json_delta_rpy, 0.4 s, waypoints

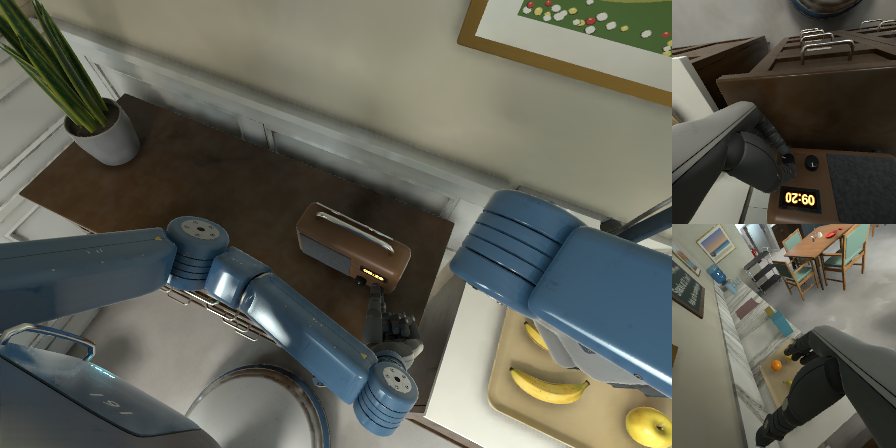R 532 -512 1382, 75 -41 -52, -63 -70 -34, 136, tips 21 -16 175, 30 148 177, 6 149 178, -18 150 173, -40 147 146. L 507 -224 1008, 89 41 -21, 4 38 92, 8, tips 22 -46 176, 22 -87 178, 9 -64 89, -14 -60 80, -31 -59 72. Camera 258 -222 1795, 42 18 -89, 42 -91 1

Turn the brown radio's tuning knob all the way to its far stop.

{"right": {"position": {"x": 0.4, "y": 1.3, "z": 0.4}, "rotation": {"roll": -0.1, "pitch": -0.1, "yaw": 0.1}}, "left": {"position": {"x": -0.9, "y": 0.8, "z": -1.6}, "rotation": {"roll": 0.1, "pitch": 0.1, "yaw": 0.4}, "grip": 0.00, "thumb": {"thumb_x": 1.9, "thumb_y": -24.4, "thumb_z": -8.4}, "index": {"index_x": 3.4, "index_y": 23.1, "index_z": -8.6}, "middle": {"middle_x": -0.1, "middle_y": -0.1, "middle_z": 0.0}, "ring": {"ring_x": -0.2, "ring_y": 0.3, "ring_z": -0.1}, "little": {"little_x": 0.8, "little_y": 0.7, "little_z": 0.7}}}
